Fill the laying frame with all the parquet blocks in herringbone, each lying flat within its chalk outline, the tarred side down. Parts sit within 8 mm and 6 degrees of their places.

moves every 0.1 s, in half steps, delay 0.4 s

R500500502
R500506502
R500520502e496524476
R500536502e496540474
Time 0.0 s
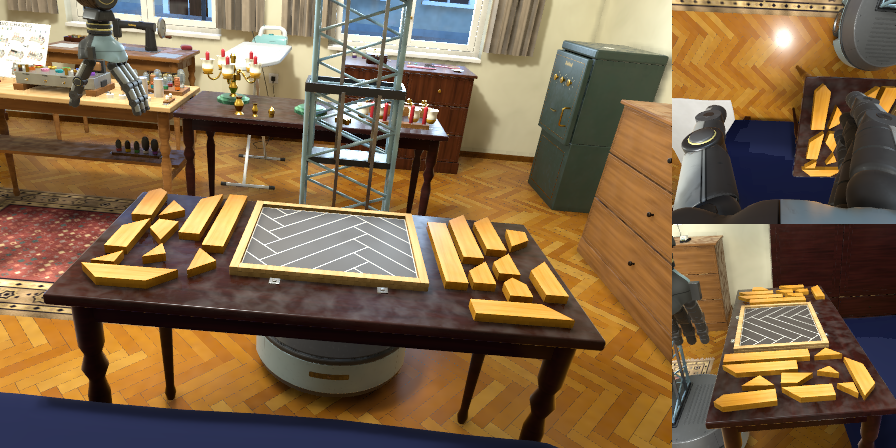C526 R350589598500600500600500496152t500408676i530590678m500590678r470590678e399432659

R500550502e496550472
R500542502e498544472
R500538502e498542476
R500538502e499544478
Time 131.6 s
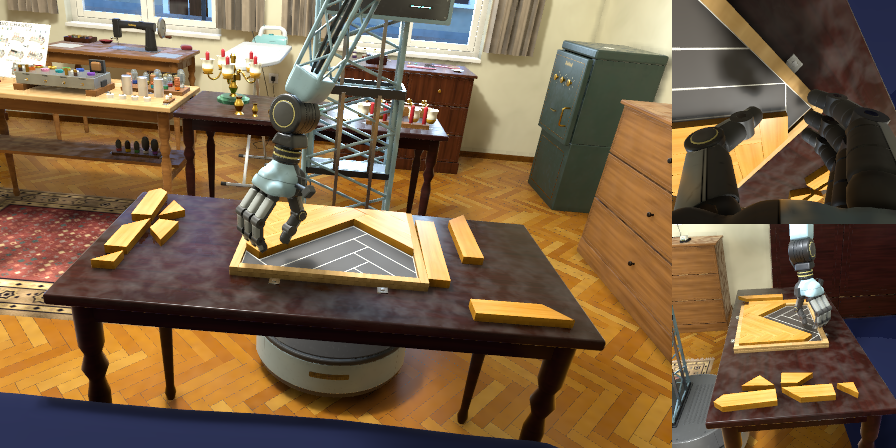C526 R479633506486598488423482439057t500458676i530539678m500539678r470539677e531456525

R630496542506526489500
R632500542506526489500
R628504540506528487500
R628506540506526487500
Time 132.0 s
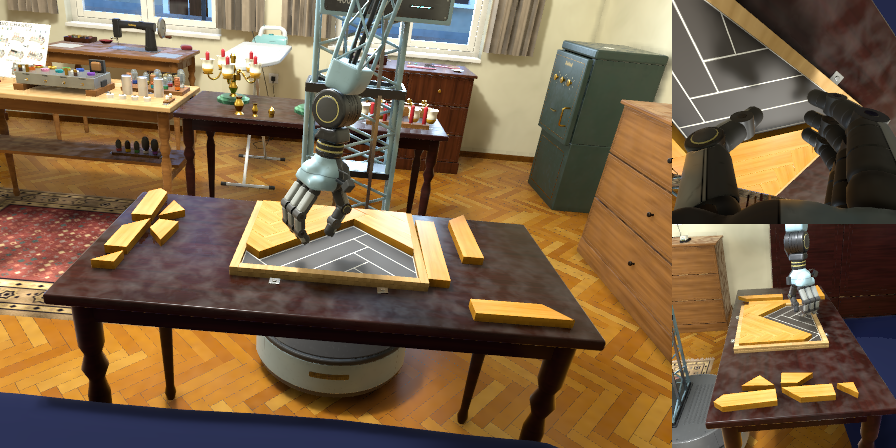C526 R505630512492600494412490454057t500459676i530539678m500539678r470539677e537447528

R628508540504526487500e489508496
R630510540504526487500e501516496
R628514540502526488500e514522498
R623516537500526488500e531526501
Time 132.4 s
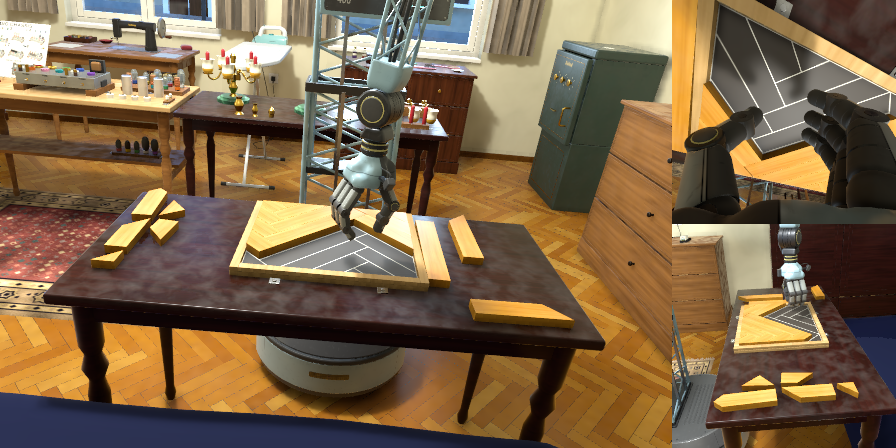C526 R533629520499600499404499473057t500459676i530539678m500539678r470539677e545444530

R619518538502526488500e539528504
R608516531500520488500e548528509
R579514524499514492500
R551510518499510494500
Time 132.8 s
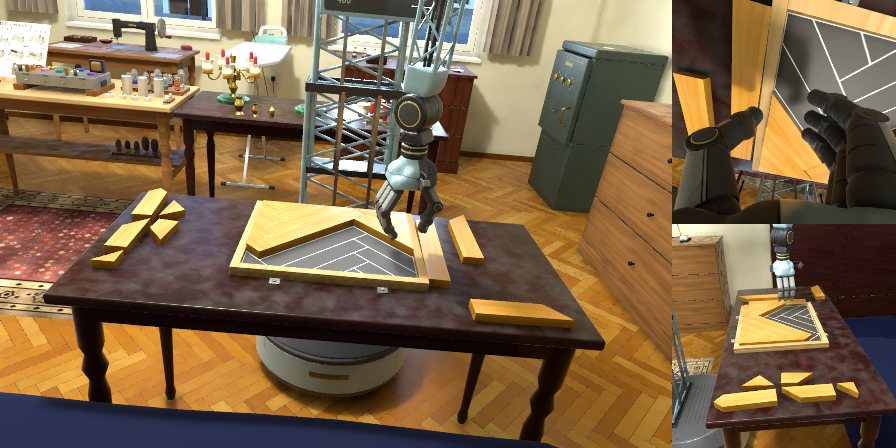C526 R560632527508600500401508492057t500459676i530539678m500539678r470539677e556446532

R524506510
R507502505
hold
hold
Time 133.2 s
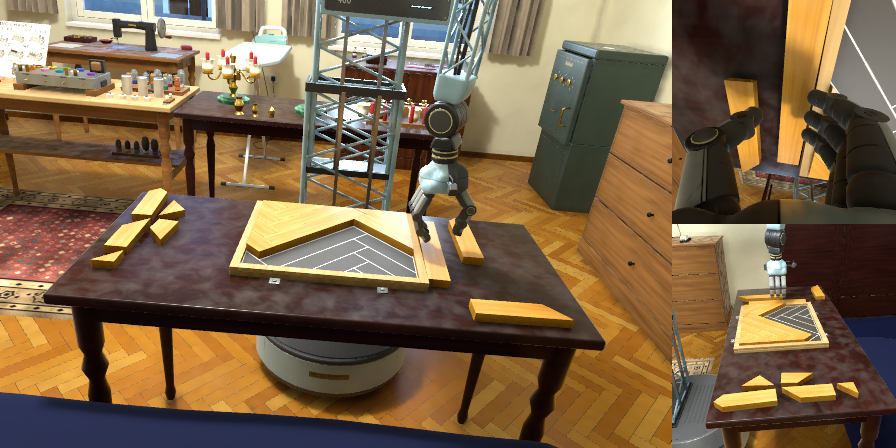C526 R578634532513599499401513503057t500459676i530539678m500539678r470539678e568448536

R499502504
hold
R499502504
hold
R498502502
hold
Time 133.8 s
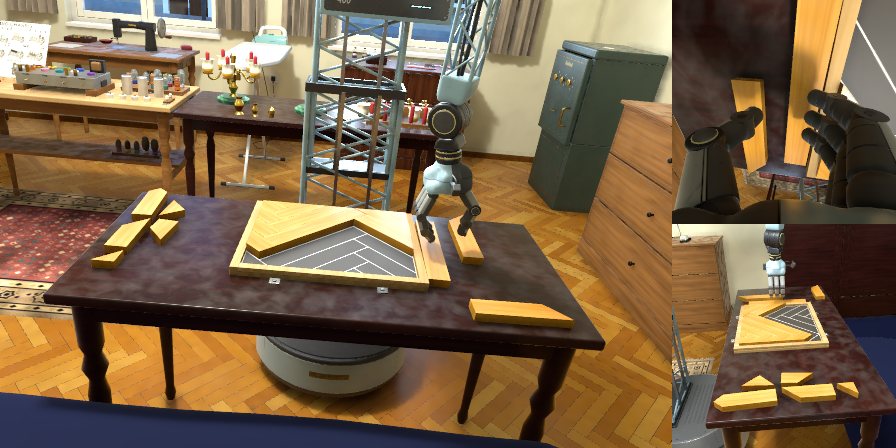C526 R580634532514599499401514504057t500459676i530539678m500539678r470539677e570449537

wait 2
R501514506
R501526506
R501532506
R501528504
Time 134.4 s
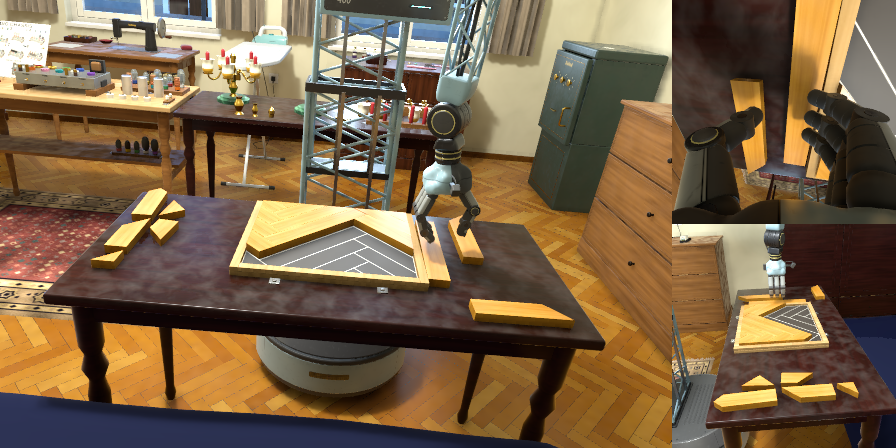C526 R579634532514599499401514504057t500459676i530539678m500539678r470539677e570449536

R499522504
R501516504
R509510503
R519506503
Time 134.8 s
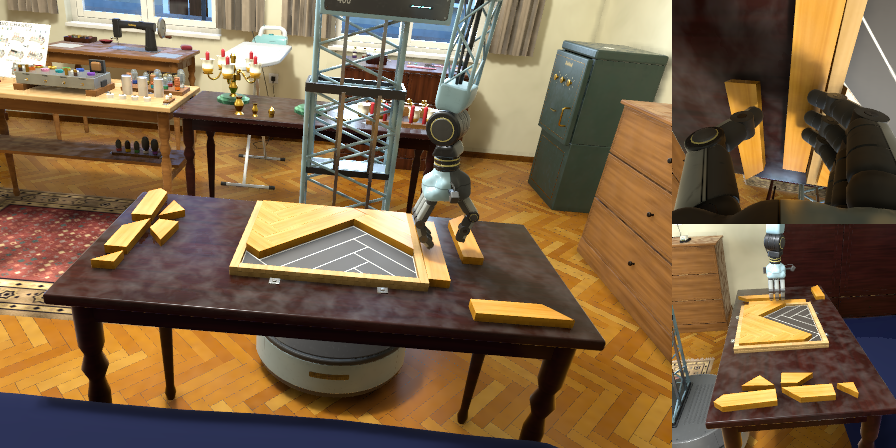C526 R579639532514599499401514504057t500459676i530539678m500539678r470539677e571453536

R527506502r500500501
R527506504e484514490
R523506504m500500501r500500501e478514487
R515504504e471512484
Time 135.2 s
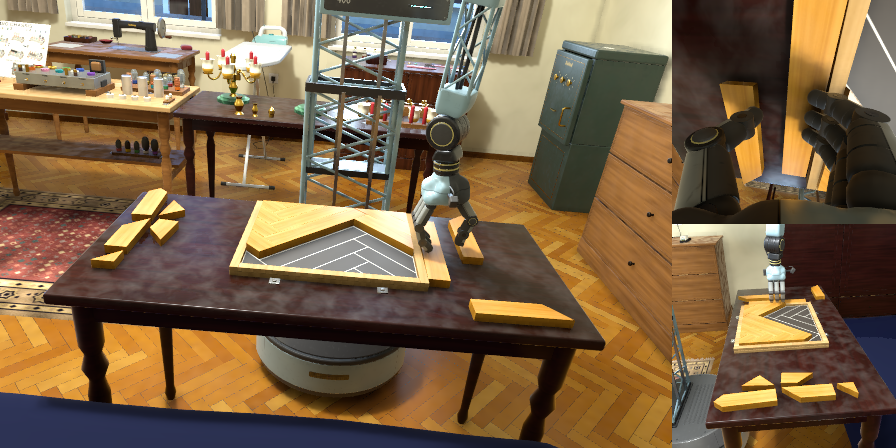C526 R580641532514599499401514505057t500459676i530539678m500539678r470539677e573456536

R505496503
R493488505500500500500m500499500
R475484506500500514500
R463486508502500526500
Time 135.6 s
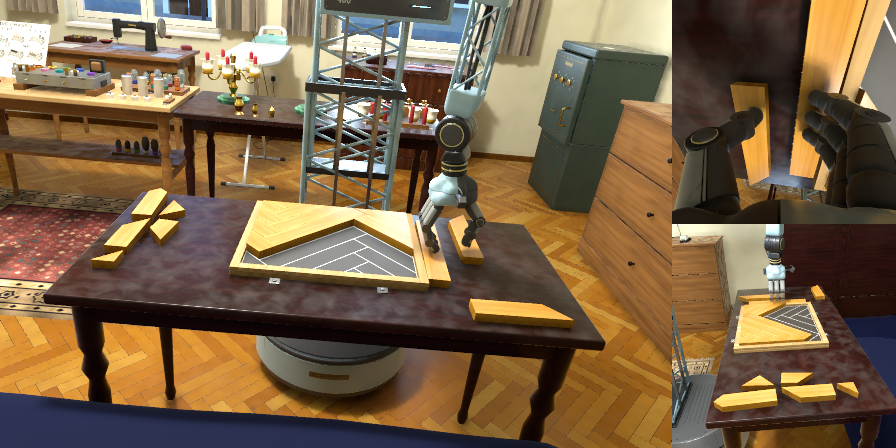C526 R584641532513599499401513504057t500459676i530540678m500539678r470540678e576456538

R475494506501500520500
hold
hold
R499502504500500502500
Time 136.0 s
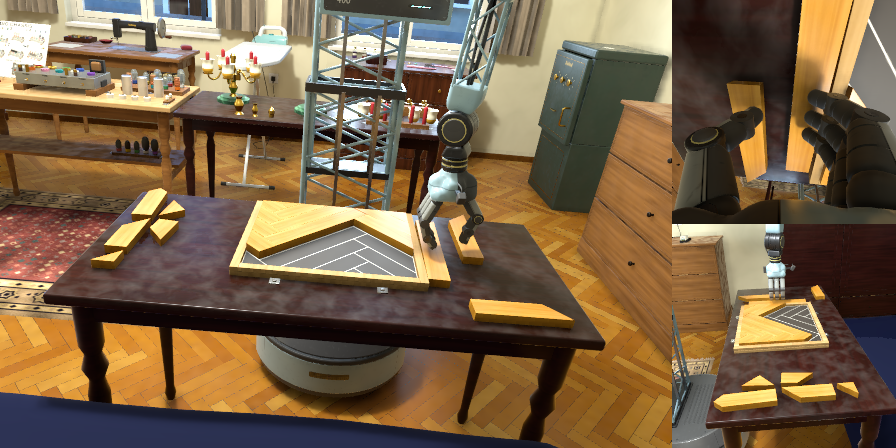C526 R581638532507600499400507504057t500459676i530539678m500539678r470539678e578453539

hold
hold
R499502504500500498500
R499514504497500484500
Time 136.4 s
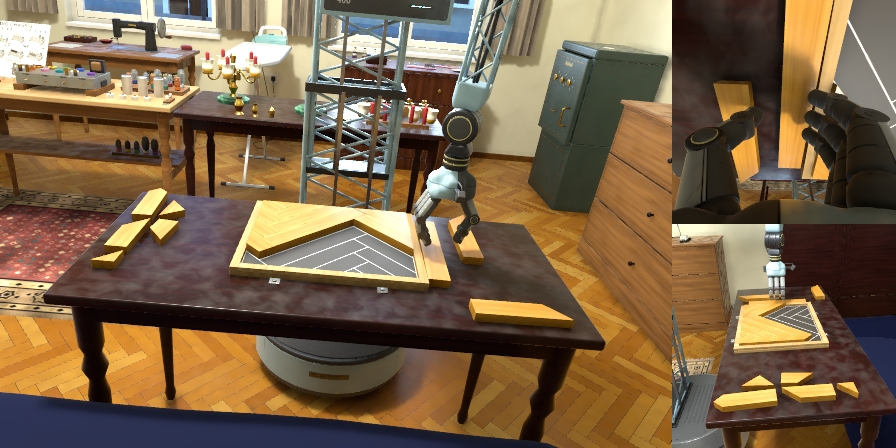C526 R578638532501600500400501505057t500459676i530539678m500539678r470539678e583452542

R501528506498500474500
R499526504499500480500
R501514504
R505512505499500496500m500501500r500501500
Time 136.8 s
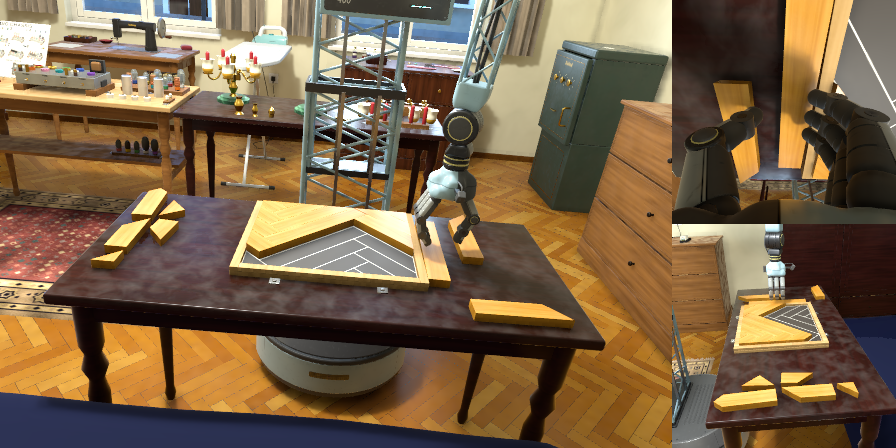C526 R579638532502600500400502504057t500459676i530539678m500539678r470539678e583452542

R507510505i500501500m500502500
R507508505r500501500
R511508504
R517508503
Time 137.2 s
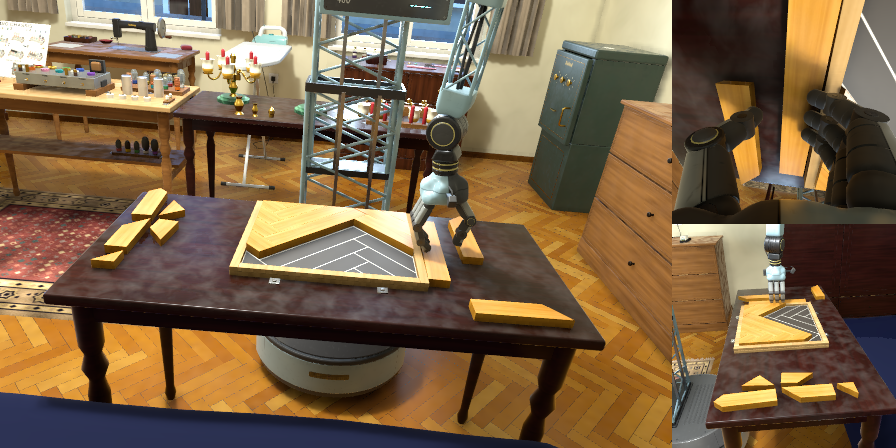C526 R578641532513599499401513505056t500459676i530538678m500538678r470538678e575456537

R521508503m500500501r500500501
R523508504
R525508504i500500501m500498501r500499501
R521508503
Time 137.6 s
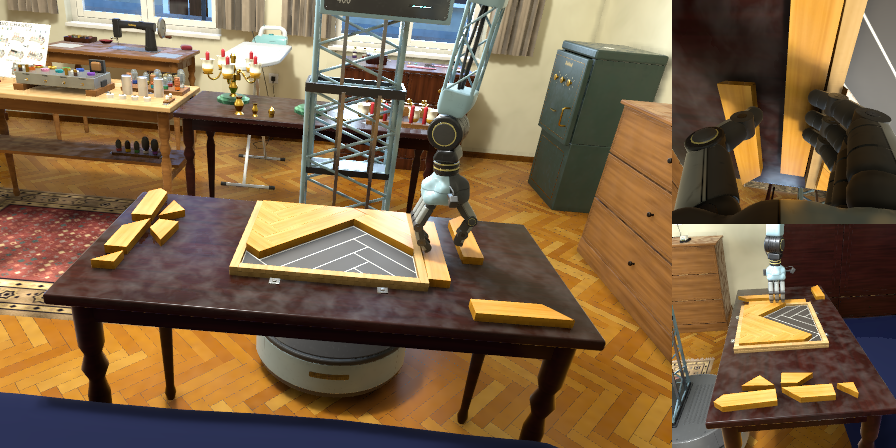C526 R579641532513599499401513505058t500459676i530540678m500540678r470540678e576456537

R517508503r500497500
Rm500497500
R507508503i500499500m500497500r500497500
hold
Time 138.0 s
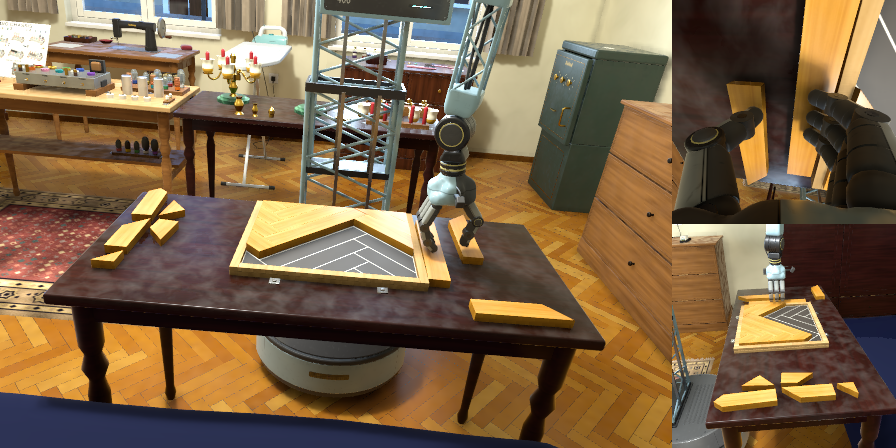C526 R583641532512599499401512505059t500459676i530540678m500541678r470541678e577456538

Ri500498499
R500498502500500500500
R500488502500500498500i500498500
R499478506i500500501m500501500
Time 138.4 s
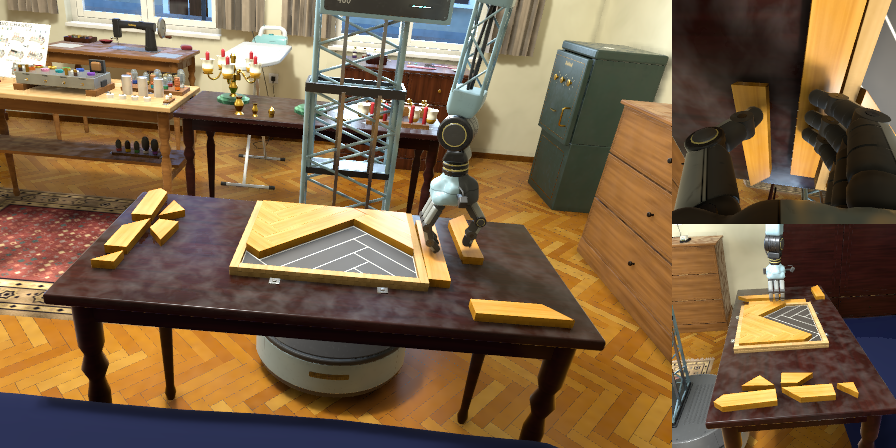C526 R584641532512599499401513505057t500459676i530540678m500539678r470539678e579456539

R499474516501500496500r500501500
R498474529
R500476551499500496500
R500478577499500494500
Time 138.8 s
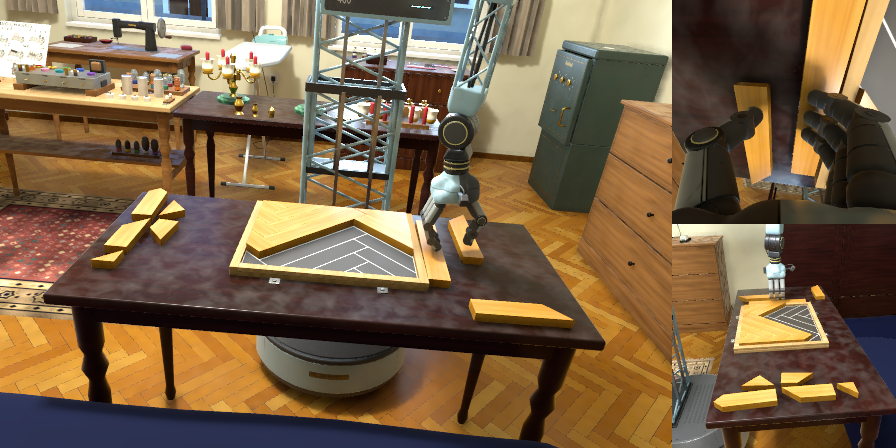C526 R584638532513599499401513505056t500459676i530539678m500538678r470538678e578453539

R500484601499500492500e529498516
R498490614498500490500
R499500620500500490500
R499506620500500490500
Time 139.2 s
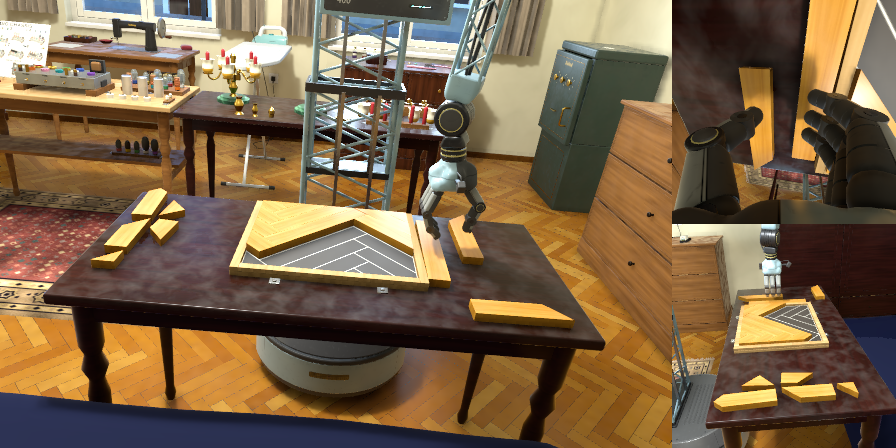C526 R584633539516599499401516505057t500459676i530539679m500539678r470539678e580449541

R499512609501500492500e524548508
R499516597501500492500e517550503
R499514573499498494500e508540499
R498510553499498496500e501526496
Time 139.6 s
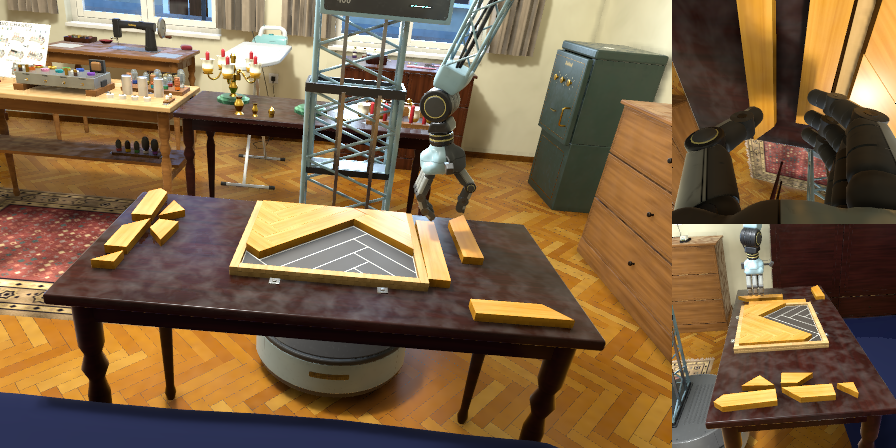C526 R584632566523597498403523505057t500459676i530539679m500539678r470539678e596453551

R500506528
hold
hold
hold
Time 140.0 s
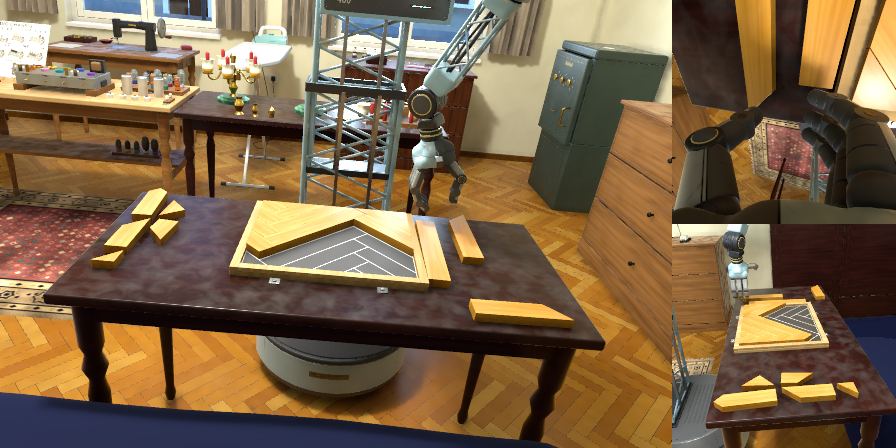C526 R584634581527596498404527504057t500459676i530539679m500539678r470539678e602461554

hold
hold
R502502502
hold
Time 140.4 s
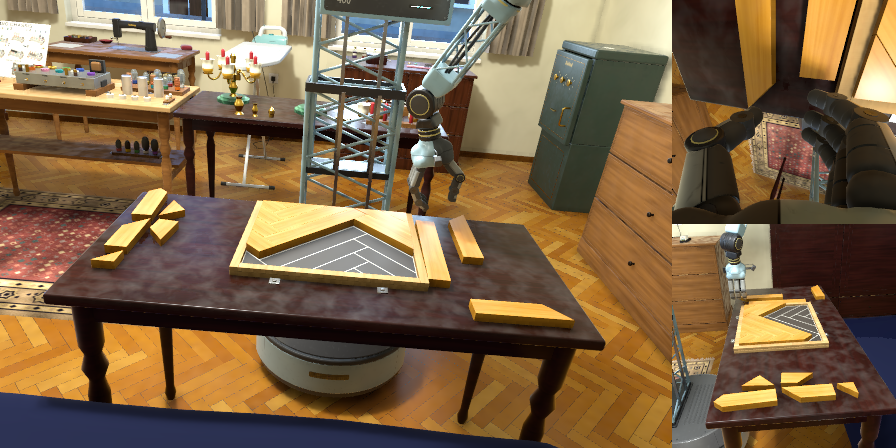C526 R584634583528596498404528504057t500459676i530539679m500539678r470539678e604464555

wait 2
R503520504
R505538503
R503544504
R500538502
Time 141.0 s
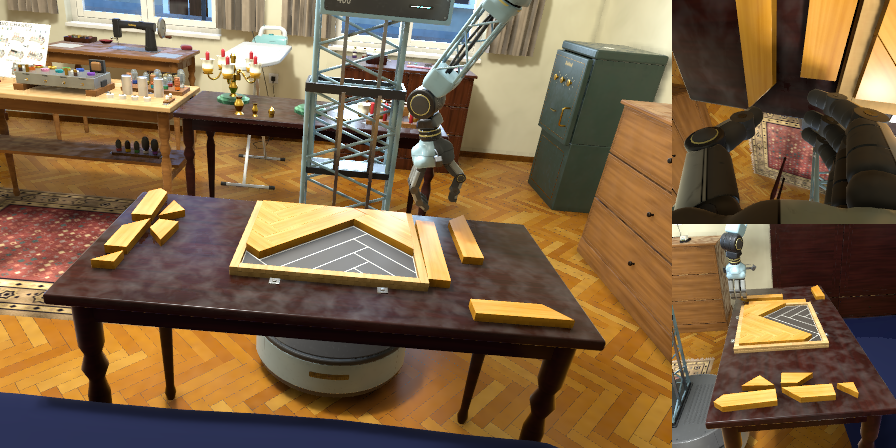C526 R584634583528596498404528504057t500459676i530539679m500539678r470539678e604463555

R498526498500502500500
R501516492
R506506485
R513502482
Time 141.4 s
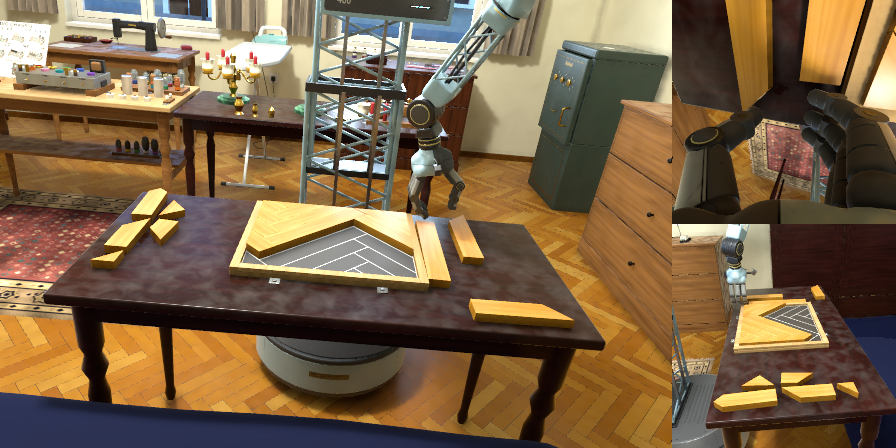C526 R585642583528596498404528504057t500459676i530539679m500539678r470539678e604471555

R517500481
R517502481
R517502479i500500499
R517502479
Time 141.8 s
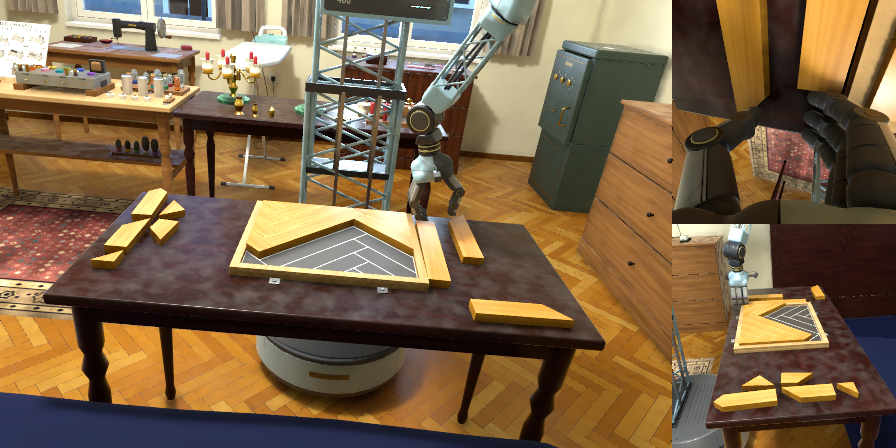C526 R586644579528596498404528505057t500459676i530539679m500539678r470539678e603472554

R517500481
R517500481
R517502481i500499500
R515502481
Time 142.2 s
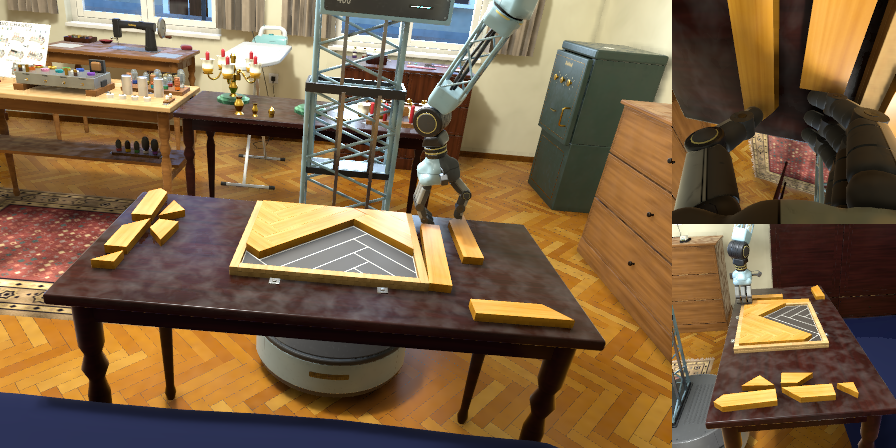C526 R589644575528596498404528505057t500459676i530539678m500539678r470539678e602470553

R508500489
R504500497
hold
hold
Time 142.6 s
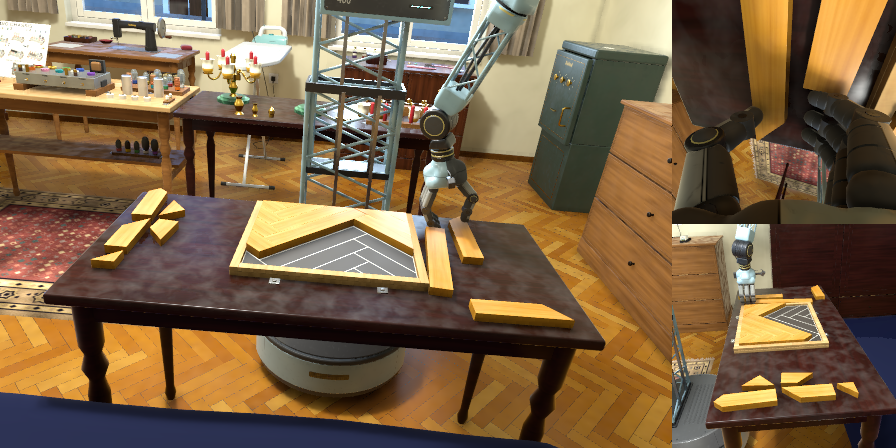C526 R592644571528596498404528505057t500459676i530539678m500539678r470539678e602467553

hold
hold
R499502504
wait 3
R495486505
R490470504
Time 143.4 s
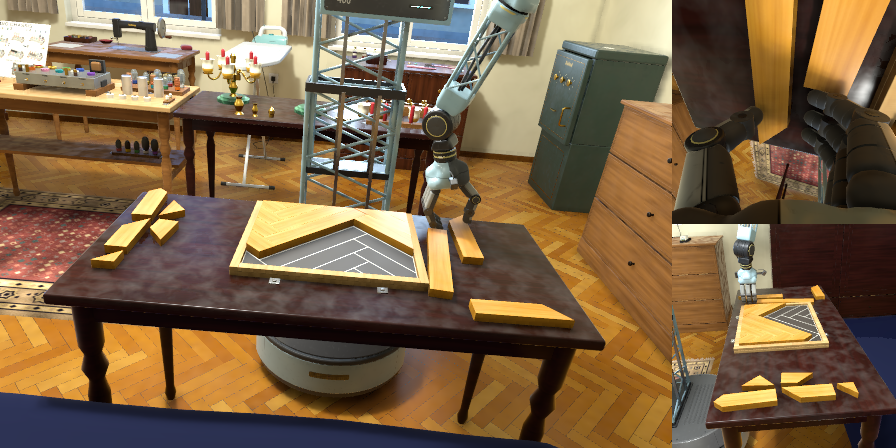C526 R593644570528596498404528505057t500459676i530539678m500539678r470539678e601467552

R491462493
R493462481500500502500t500499500i500502501m500502500r500502500e453452471
R489466457501502508500t500495500i500505501m500505500r500505500
R483470434502504512500i500505500m500505500r500505500
R478478412502506514500e447450472
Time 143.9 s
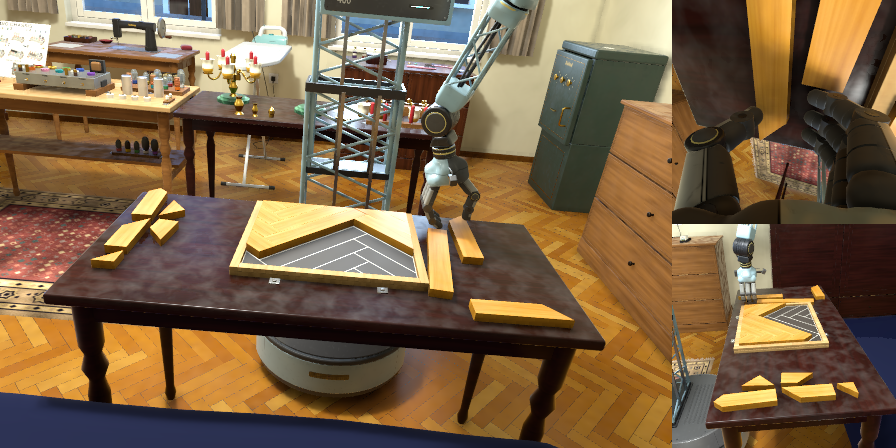C526 R592640570528596498404528505057t500459676i530539678m500539678r470539678e600461552

R474488399503506518500
R473498393501506520500
R473504393501506520500
R474510401503506518500
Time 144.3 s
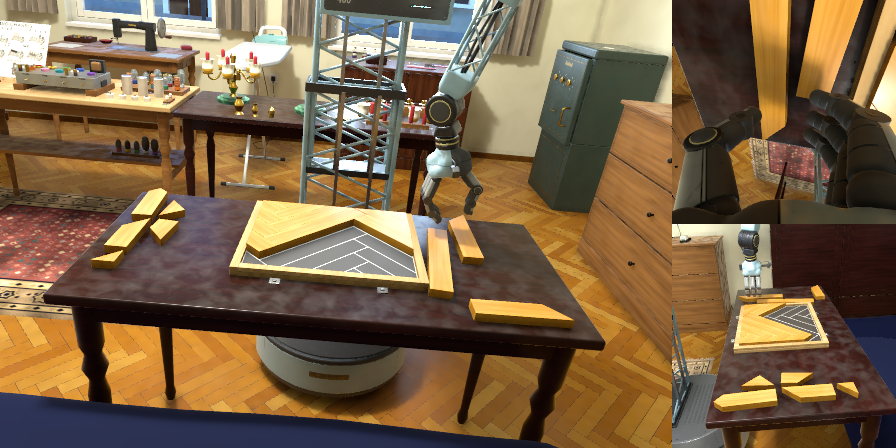C526 R589633560523597498403523506063t500456676i530542679m500542678r470542678e595452550

R478512412502506514500
R482512436500504510500
R489510459499502506500
R497506482
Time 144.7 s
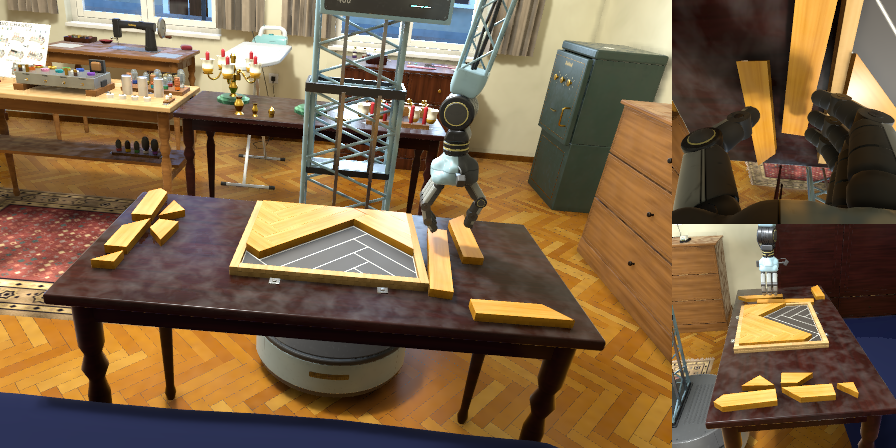C526 R583632535508600499401508512066t500454676i530544678m500544678r470544678e580447542

hold
R499502506500500500500
hold
hold
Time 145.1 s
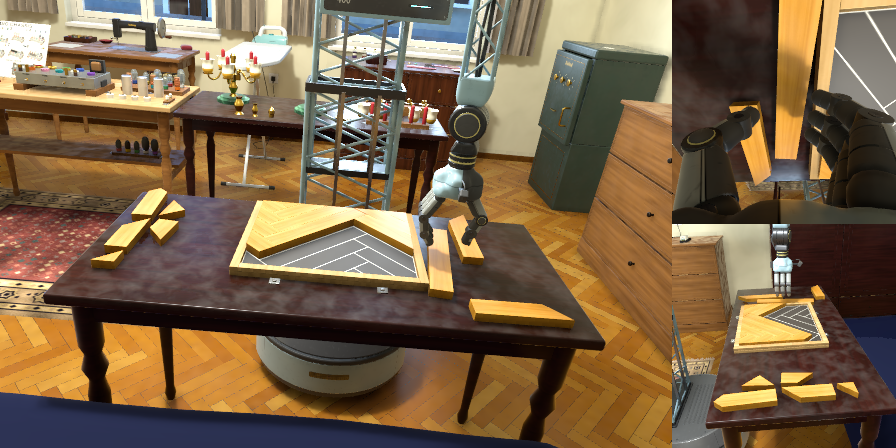C526 R579634522501600500401501514066t500454676i530544678m500544678r470544678e572449537

R501518504
R501532504500500502500
R501540504
R501536504498500500500
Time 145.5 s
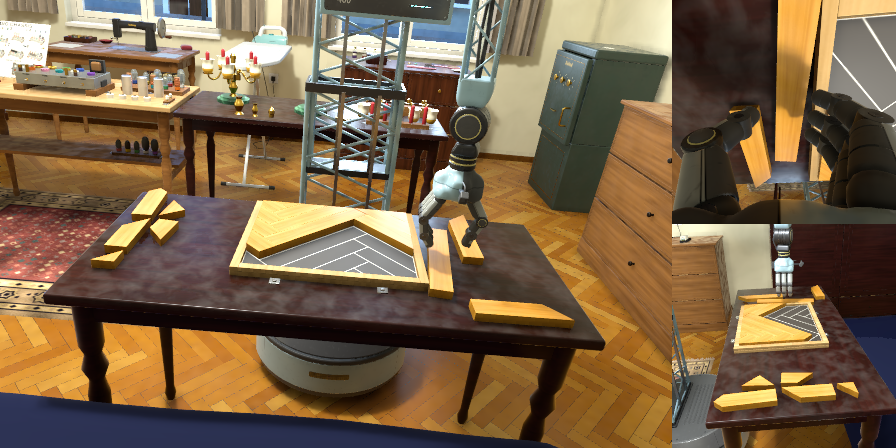C526 R579634521501600500401501515066t500454676i530544678m500544678r470544678e571449537

R501528504
R503518504
R505510503
R507504503
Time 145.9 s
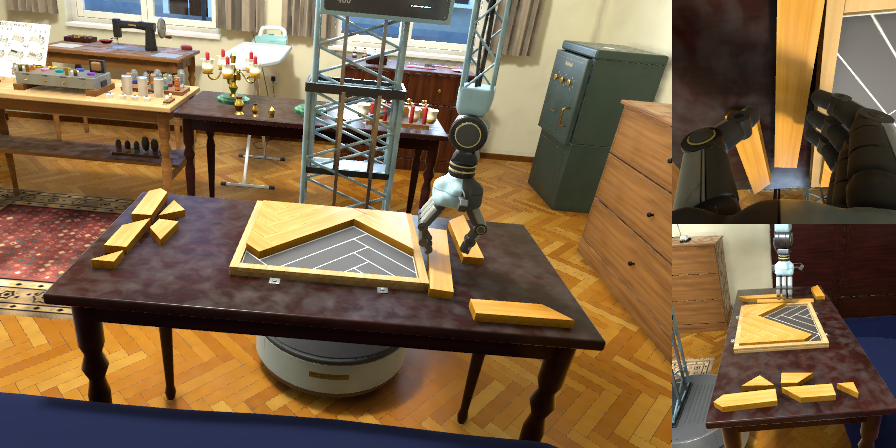C526 R579640521500600500401500515066t500454676i530544678m500544678r470544678e573456536

R511502502
R511502502
hold
hold
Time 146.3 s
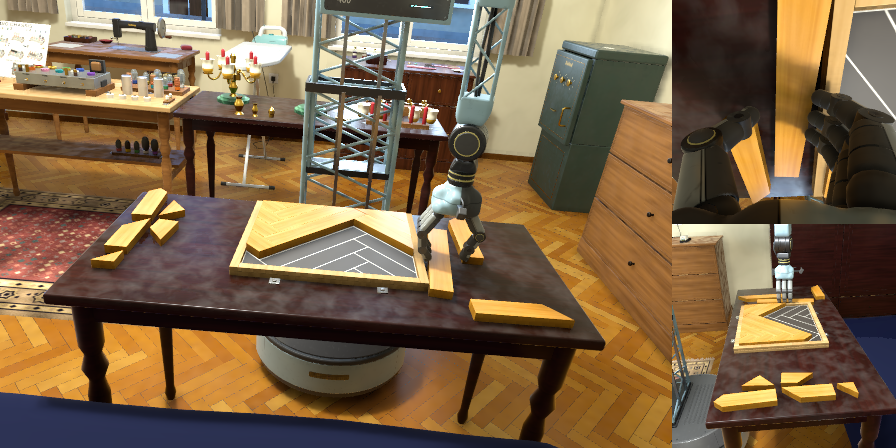C526 R580643521500600500401500515066t500454676i530544678m500544678r470544678e574458536

hold
R501500504
R498498502t500501500i500498500m500498500r500498500
R494498503
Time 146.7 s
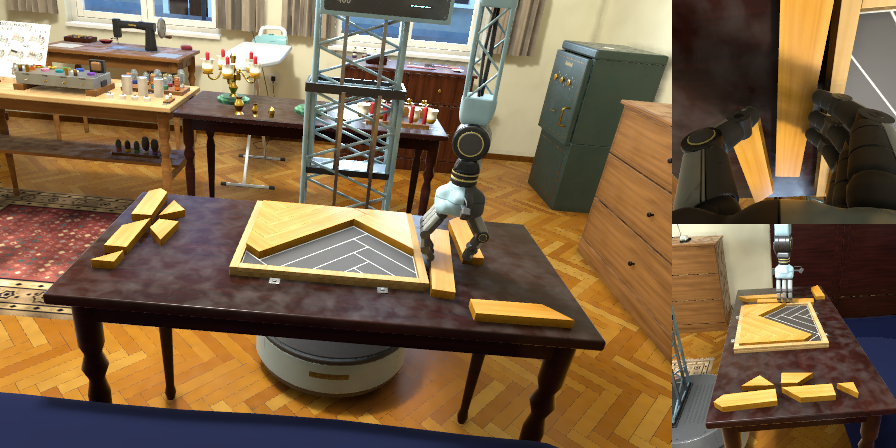C526 R581643521500600500401500515067t500454676i530545678m500545678r470545678e574458537

R489502506i500499500r500499500
R491506507
R497510507
R507508503
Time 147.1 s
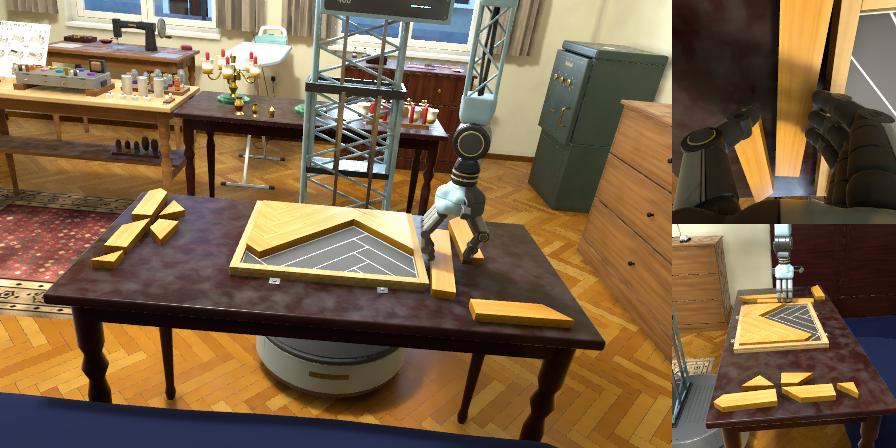C526 R581642520500600500401500515066t500455676i530543678m500543678r470543678e574457536

R512506502
R511504502
R505508503t500502500
R501512504t500501500
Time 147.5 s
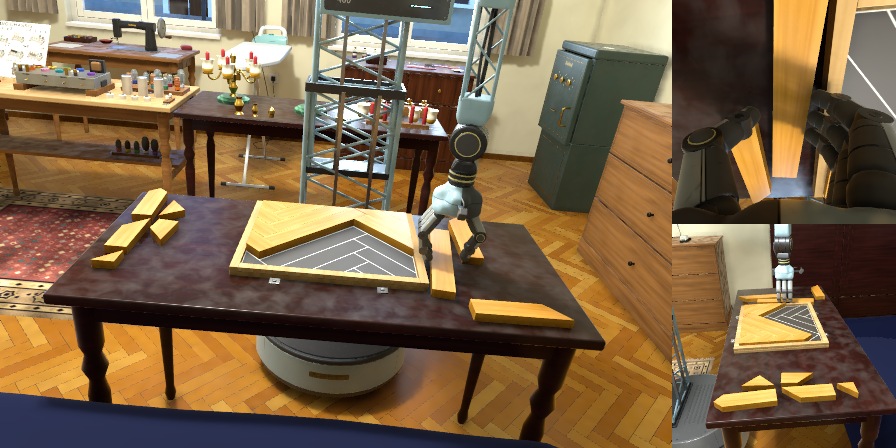C526 R580644521500600500401500515065t500455676i530543678m500543678r470543678e574459536

R501514504t500505499i500498500m500497500r500497500
R501514504t500506499i500497500
R501514504t500507499i500496500m500496500r500496500
R499512504t500507499i500495499m500495499r500495499
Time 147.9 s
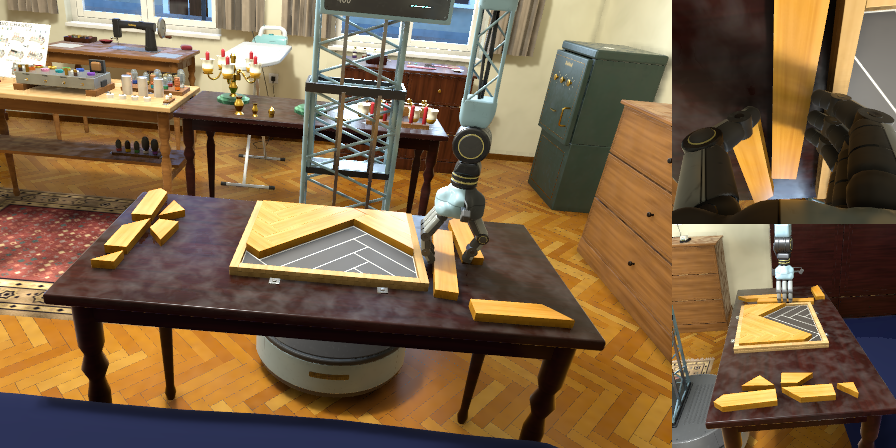C526 R581645520500600500401500515065t500455676i530544678m500543678r470543678e574459536

R499508504t500507499i500494499m500494499r500494499
R499504504t500507499i500494499m500494499r500494499
Rt500507499i500494500m500494500r500494500
R499502504t500507499i500494500m500494500r500494500
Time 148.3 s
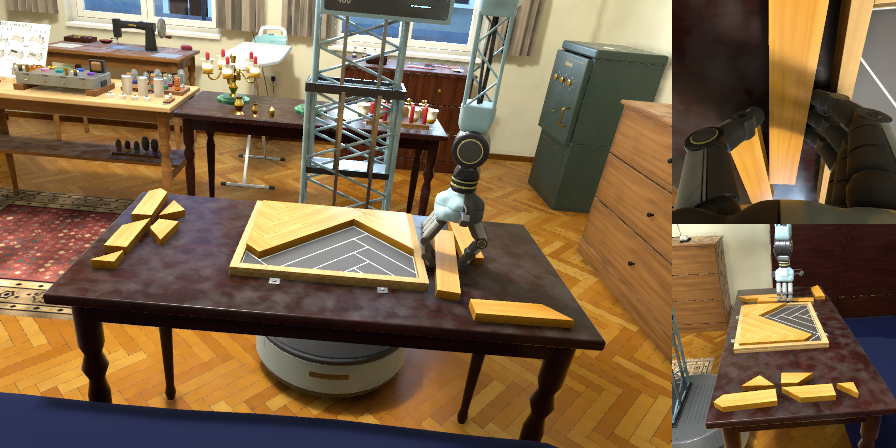C526 R582647520500600500401500515056t500461675i530541678m500541678r470541678e575462536

Rt500508498m500494499r500494499
Rt500510498i500494499m500493499r500493499
Rt500512498i500494499
R499500504t500512497m500493499r500493499
R499486504t500513497i500493499
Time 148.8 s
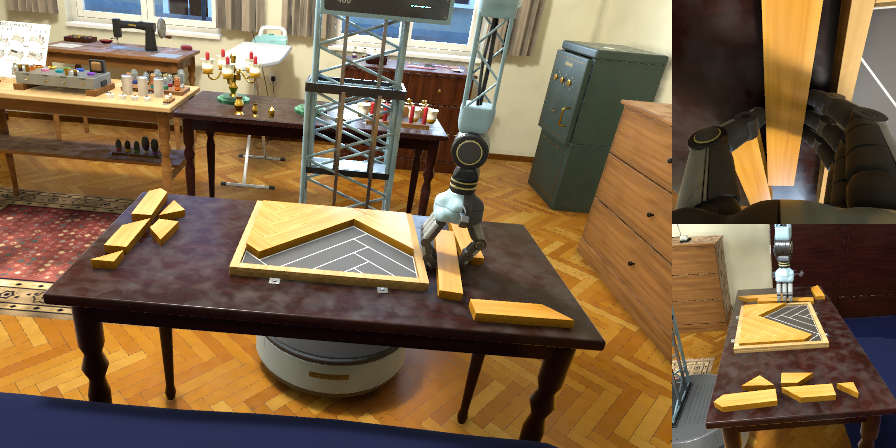C526 R581648520500600500401500515047t500465675i530536678m500536678r470536678e575462536

R499468504
R491448506500502500500
R475434508500506502500
R449438510503512506500e439452483
R425450512503516508500e432464480
R401468514504522512500e425480475
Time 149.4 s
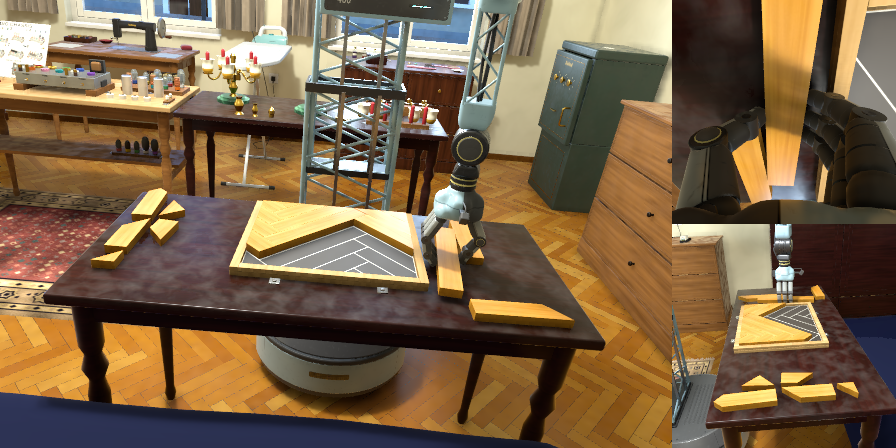C526 R581644520500600499401501515047t500465675i530535678m500535678r470535678e574459536

R386480512504528514500e421492472
R383490513506530513500e406502466
R381494513506530513500e395510464
R378500511506530513500
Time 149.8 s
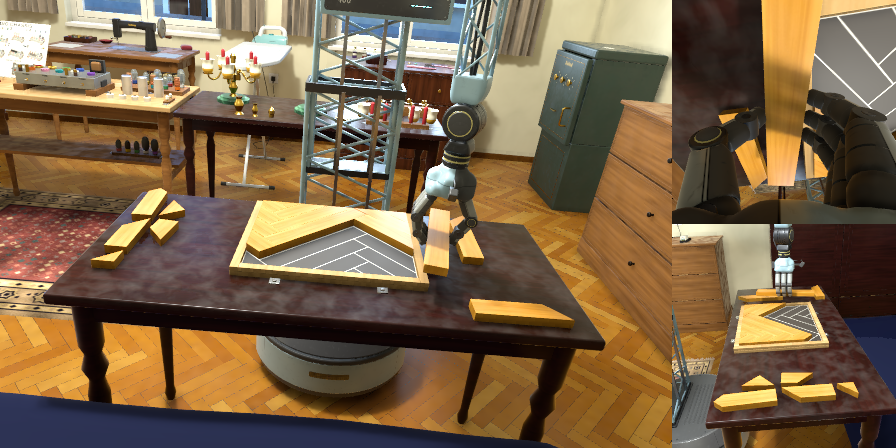C526 R571632522497600501403497523047t500465675i530535678m500535678r470535678e569447537

R380506511506530513500
R381512513508530513500
R383516513508530513500e384536474
R390518511508528511500e389536479
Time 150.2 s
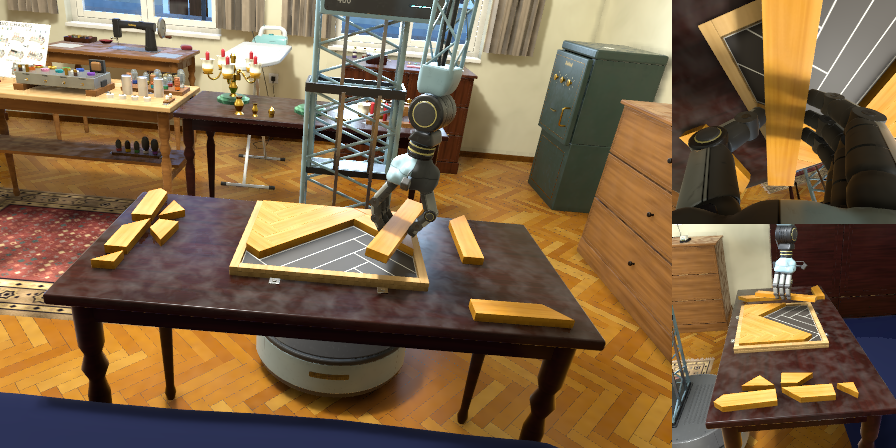C526 R546629524489599506410487543047t500465675i530535678m500535678r470535678e556444533

R405518511507522509500e388538483
R428514507505516505500e399530490
R448510506503510504500e424528494
R474504504500506502500e455520497
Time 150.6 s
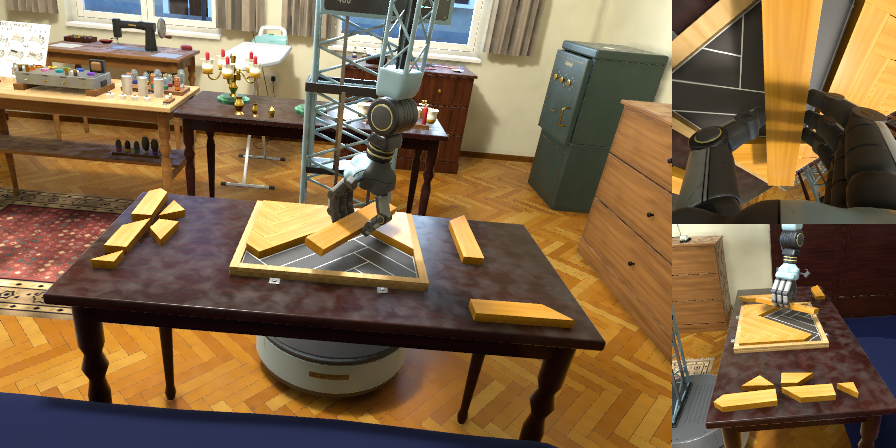C526 R520631525482597515424477561047t500465675i530535678m500535678r470535678e537447528

R494500503500502502500
hold
hold
R500500502
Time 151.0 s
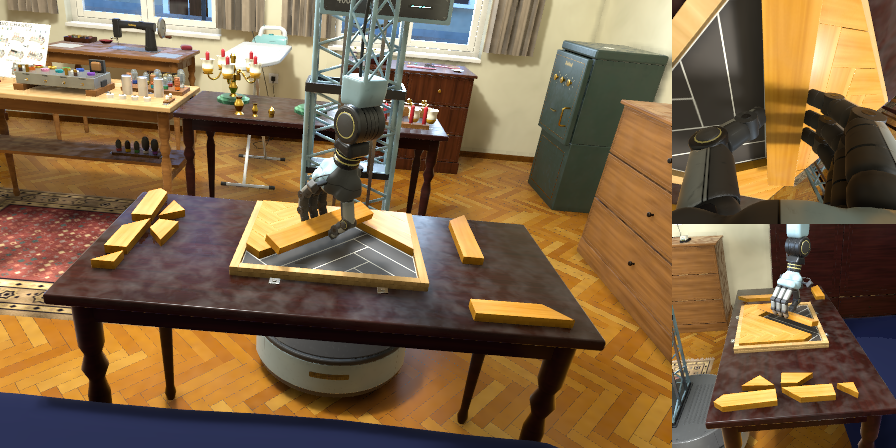C526 R503634527480596522434471569047t500465675i530535678m500535678r470535678e520451526

hold
hold
R502500502
hold
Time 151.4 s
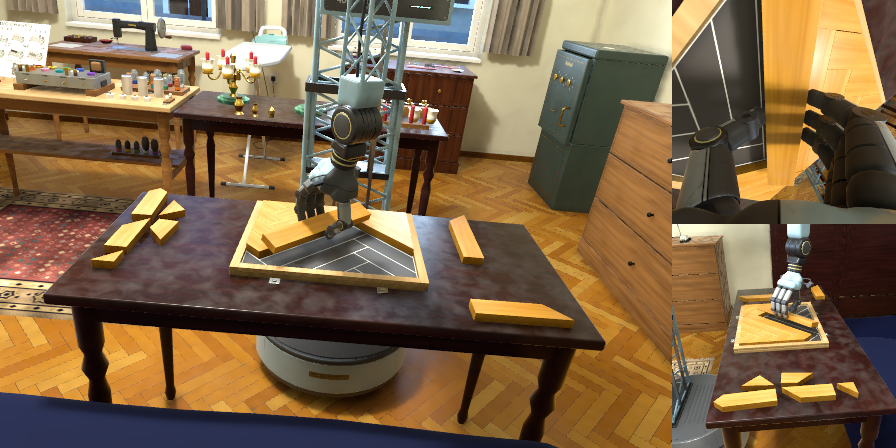C526 R502634527480595522435470569047t500465675i530535678m500535678r470535678e519452526

R500500502
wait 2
R500514500
R499528496498500500500
R500532498
R500528502t500510498i500495499m500494499r500494499
R501520504t500503500i500498500m500498500r500498500
